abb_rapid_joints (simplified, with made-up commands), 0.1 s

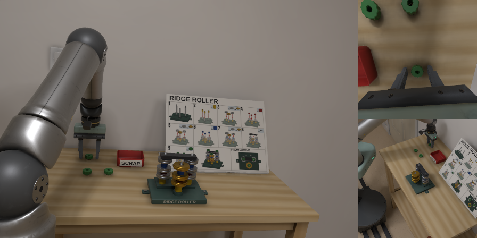R joints -27 48 17 82 -16 53 1, 521 372 857, 0 0 -100, -74 67 0, 48. Torso joints 493. Base. Camera -213 -494 1319, 81 53 -25, 57 -81 12
MoveAbsJ [-26.9,48.2,17.2,81.8,-16.2,52.5,0.8], v10, fine, tool0;
g_MoveTo 48.2;
Set_torso [493.5];
Set_base [0.0,0.0,0.0];

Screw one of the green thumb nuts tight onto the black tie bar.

MoveAbsJ [-26.9,48.1,17.2,81.7,-16.2,52.6,0.8], v10, fine, tool0;
g_MoveTo 18.2;
Set_base [0.1,0.0,0.0];
